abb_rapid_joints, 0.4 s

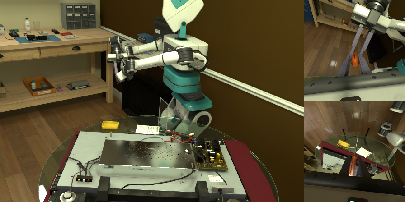R joints 70 22 -52 93 -92 88 153, 481 22 249, 0 57 -82, -100 -1 0, 26. L joints -61 138 49 97 -10 43 -53, 484 48 262, 0 -81 -58, -86 -29 41, 32. Torso joints 304. Base. Camera 923 1664 888, -34 -84 -42, -94 35 6
T_ROB_R: MoveAbsJ [70.2,22.3,-52.3,92.6,-92.2,88.4,152.9], vmax, fine, tool0;
T_ROB_R: g_MoveTo 25.5;
T_ROB_L: MoveAbsJ [-60.8,137.9,49.4,96.9,-9.7,43.1,-53.2], vmax, fine, tool0;
T_ROB_L: g_MoveTo 31.5;
Set_torso [304.1];
Set_base [0.0,0.0,0.0];

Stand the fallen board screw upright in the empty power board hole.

T_ROB_R: MoveAbsJ [70.2,22.3,-52.3,92.6,-92.1,88.4,152.9], vmax, fine, tool0;
T_ROB_R: g_MoveTo 0.0;
T_ROB_L: MoveAbsJ [-57.7,134.7,48.3,96.5,-10.3,47.6,-52.7], vmax, fine, tool0;
T_ROB_L: g_MoveTo 43.5;
